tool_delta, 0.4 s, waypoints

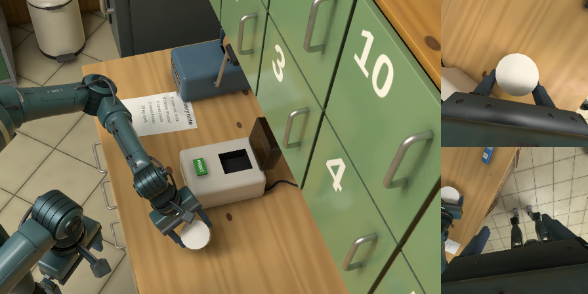R -220 1001 454, 0 100 0, -45 0 -89, 110. L -11 1248 673, 47 88 -10, -77 35 -53, 69. Camera 2199, 3 80 60, 100 -4 0

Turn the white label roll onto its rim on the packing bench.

R500500500 L505500496506474564495
